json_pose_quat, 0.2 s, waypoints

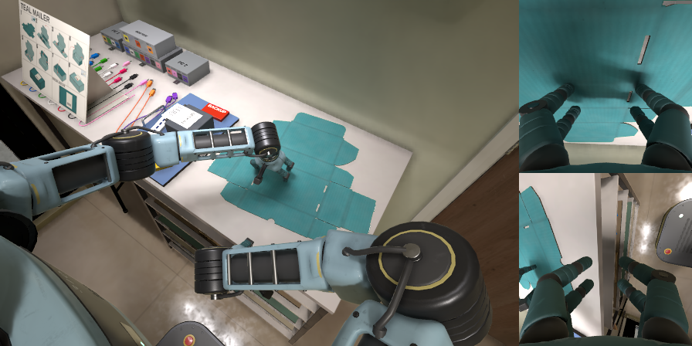R 351 -15 928, 42 3 -91, -91 -5 -42, 35, tips 19 -25 131, 19 26 131, -19 26 131, -19 -26 131. L 650 131 894, 36 8 -93, -21 98 0, 81, tips 18 48 131, 19 -49 131, -19 -45 131, -19 45 131. Base. Camera 176 -160 1591, 49 36 -80, 62 -78 3
{"right": {"position": [0.351, -0.015, 0.928], "rotation": [0.158, -0.711, 0.669, -0.147], "gripper": 0.035, "thumb": [0.019, -0.025, 0.131], "index": [0.019, 0.026, 0.131], "middle": [-0.019, 0.026, 0.131], "ring": [-0.019, -0.026, 0.131]}, "left": {"position": [0.650, 0.131, 0.894], "rotation": [0.188, -0.103, 0.976, 0.021], "gripper": 0.081, "thumb": [0.018, 0.048, 0.131], "index": [0.019, -0.049, 0.131], "middle": [-0.019, -0.045, 0.131], "ring": [-0.019, 0.045, 0.131]}, "base": [0.000, 0.000, 0.000]}

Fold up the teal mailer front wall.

{"right": {"index": [0.019, 0.025, 0.132], "middle": [-0.019, 0.025, 0.132], "ring": [-0.019, -0.025, 0.132]}, "left": {"position": [0.606, 0.122, 0.885], "rotation": [0.120, -0.079, 0.990, 0.009], "thumb": [0.019, 0.048, 0.131], "middle": [-0.019, -0.046, 0.132], "ring": [-0.019, 0.046, 0.132]}}
